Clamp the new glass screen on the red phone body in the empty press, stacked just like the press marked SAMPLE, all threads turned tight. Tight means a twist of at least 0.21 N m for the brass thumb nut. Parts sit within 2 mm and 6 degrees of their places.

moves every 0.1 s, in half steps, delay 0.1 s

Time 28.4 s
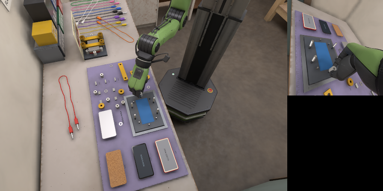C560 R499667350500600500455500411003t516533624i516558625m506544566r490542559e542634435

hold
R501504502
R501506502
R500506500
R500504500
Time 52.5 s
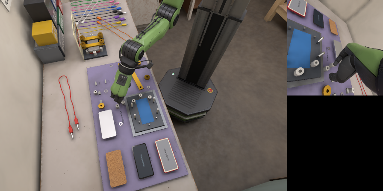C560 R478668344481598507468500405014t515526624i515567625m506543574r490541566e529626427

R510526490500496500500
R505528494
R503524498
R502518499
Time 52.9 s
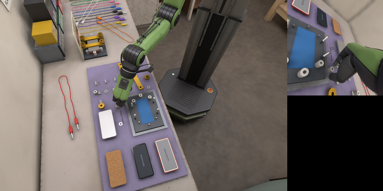C560 R479673343480598507470500405014t515526624i515567625m506543574r490541566e530625427

R502510499
hold
hold
Rt500504500i500497500
Rt500505500i500496500
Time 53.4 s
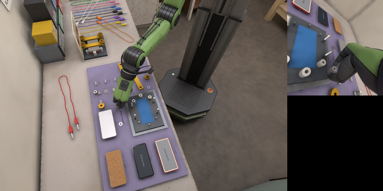C560 R480675342480598506470500405014t515526624i515567625m506543574r490541566e530625426

Ri500496500
Rt500504500i500496500
Rt500503500i500496500
Rt500503500i500496500
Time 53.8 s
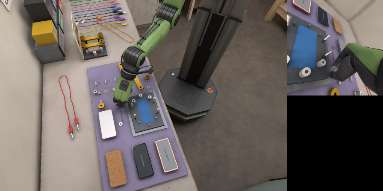C560 R480675342480598506470500405007t515531624i516562625m506543574r490541566e530625426

Rt500504500i500495500
Rt500501500i500498500
Rt500505498i501495498m500500498r500500498
Ri501495498m500500497r500500497
Rt500507498i501493498m500500497
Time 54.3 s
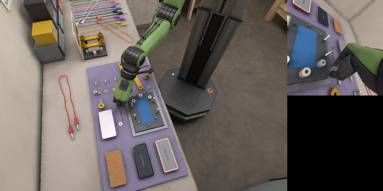C560 R480675342480598506470500405004t515532624i516560626m506543574r490541565e530625426

Rm500500497r500500497
Rm500500497r500500497
Rm500500497
hold
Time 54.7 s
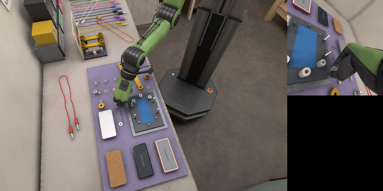C560 R480675342480598506470500405004t515533624i516560626m506544570r490541561e530625426

Rt501506499m500500497r500501498
R501492502
R501482502
R500464500
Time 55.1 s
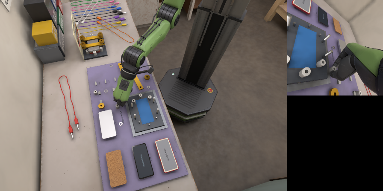C560 R480674343481598506470500405004t515533624i516559626m506544567r490541559e530626427

R502448496500498500500
R516434484500494500500
R535432469500488500500
R556450447500480500500
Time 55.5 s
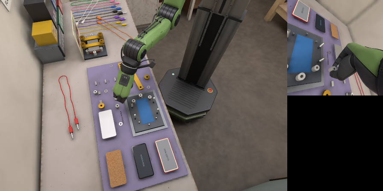C560 R482663341480598506472500404004t515533624i516559626m506544566r490542559e530625426

R573478433500474500500
R581500428500470500500
R581510428500472500500
R576522431500474500500
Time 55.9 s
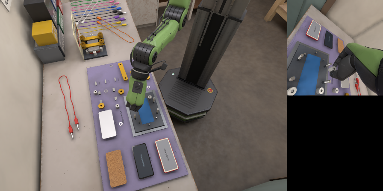C560 R496659327479598502491500400004t515533624i516559626m506544566r490542559e536620417

R568534439500478500500
R550538456500486500500
R531534474
R515522490500498500500
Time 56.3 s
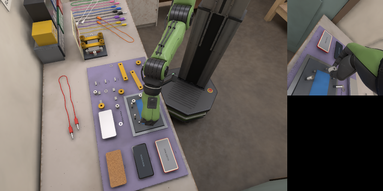C560 R508665316479598500504501400004t515533624i516559626m506544566r490542559e540614408

hold
R503500501498500501500
hold
hold
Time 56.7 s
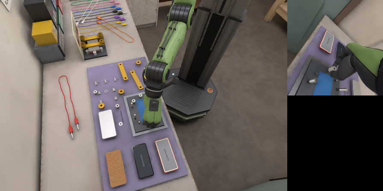C560 R509667315479598499505500400004t515533624i516559626m506544566r490542559e540613407

R500498500500500500500
hold
R499502498
R499504498
R497504499
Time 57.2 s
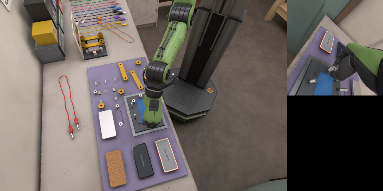C560 R509668315479598499505500400004t515533624i516559626m506544566r490542559e541613408

R497504499
R500504500
R500504500
R500506500
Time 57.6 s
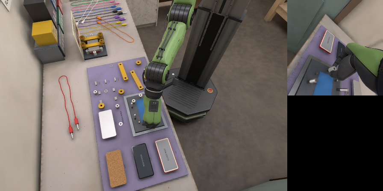C560 R509668315479598499505500400004t515533624i516559626m506544566r490542559e540612407

R500506500
R500508500
R500510500
R500510500500502500500
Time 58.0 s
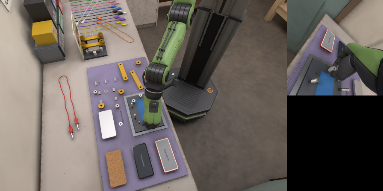C560 R509670315479598499505500400004t515533624i516559625m506544566r490542559e540612407

R502510499
hold
R500502500500500500500
R500500500
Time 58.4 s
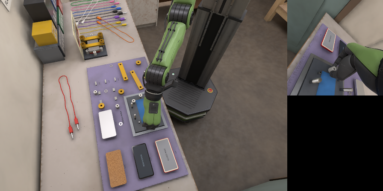C560 R509671315479598499504500400004t515532625i516559625m506544566r490542559e540612407

hold
Rt501505499i501496499
Rt500502500i500499500
Rt500499500i500501500
